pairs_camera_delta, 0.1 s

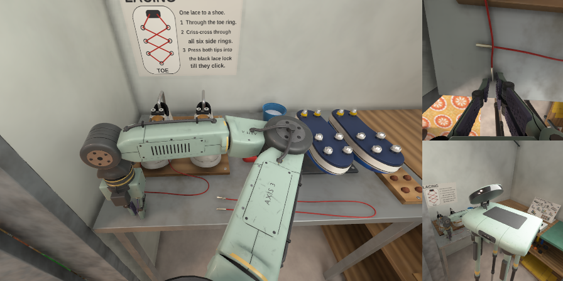R -208 195 530, 0 75 66, 99 -7 7, 13. Base. Head -17 41. Camera 517, 0 -75 -66

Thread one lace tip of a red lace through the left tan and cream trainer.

position x=-1 y=-12 z=-7 rotation rx=+0.0 ry=+9.6 rz=+8.4 grip=+23 | base forward=+0 left=+0 turn_left=+0.0
